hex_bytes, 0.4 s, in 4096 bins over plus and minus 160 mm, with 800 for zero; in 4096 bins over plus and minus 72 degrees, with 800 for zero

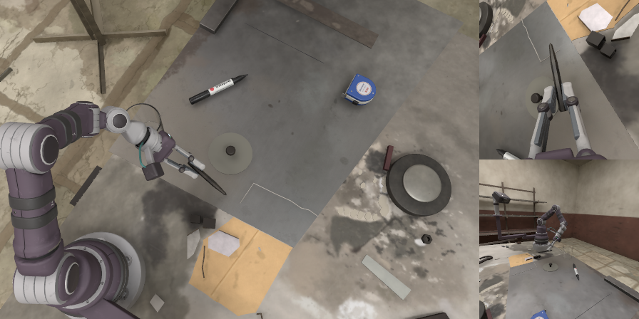R -63 710 201, 64 73 -22, -63 34 -70, 9. Camera 801, 4 95 30, 100 -4 0

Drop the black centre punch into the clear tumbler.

7B67575908CB6BFBEFFFF
